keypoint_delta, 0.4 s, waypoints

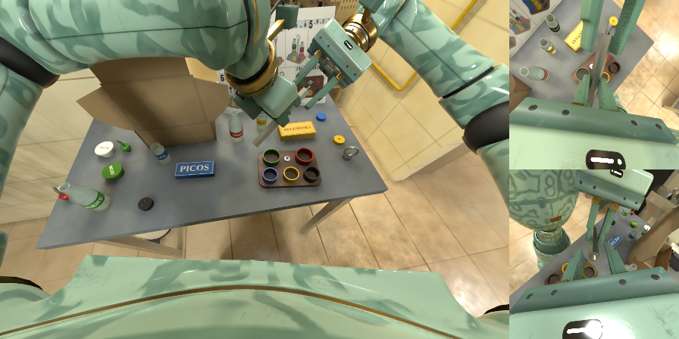R 96 218 308, -69 50 -53, -73 -43 54, 40. L 50 244 272, 39 87 30, 61 0 -79, 17. Base. Camera 468, 0 86 51, 100 0 0

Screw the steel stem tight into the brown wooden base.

R493506493498500501499498501 L500500500489500513510500486 B500500500
